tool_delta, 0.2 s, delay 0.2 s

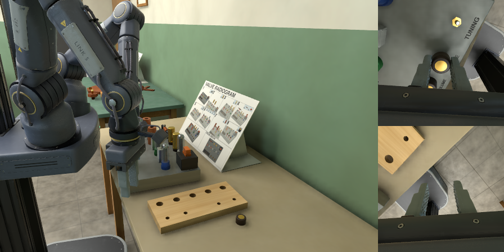R -141 375 575, 0 100 0, -24 0 -97, 38. L -199 456 885, 0 100 -1, -81 0 -59, 28. Base. Camera 538, 0 35 94, 100 -1 0

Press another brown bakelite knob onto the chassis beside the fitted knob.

R500500500 L500499502500500500491
